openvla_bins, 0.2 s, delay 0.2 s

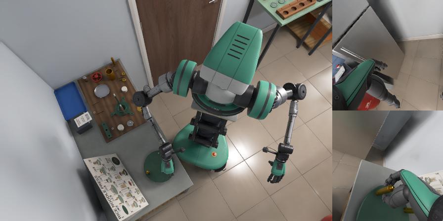R 29 391 1497, 4 37 93, 9 92 -37, 19, tips 14 30 123, 24 64 125, 7 65 124, -11 43 56, -22 42 51. L 648 380 1421, 6 38 92, 18 -91 36, 96, tips 15 12 123, 21 -106 124, 4 -106 125, -13 -107 122, -28 -104 102. Base. Camera 1609, -5 -39 -92

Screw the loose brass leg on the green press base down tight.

126 128 128 126 106 78 54 128 128 128 128 128 128 128 128 128 128 128 128 128 128 128 128 128 128 128 128 128 255 128 128 128 128 128 128 128 128 128 128 128 128 128 128 128 128 128 128
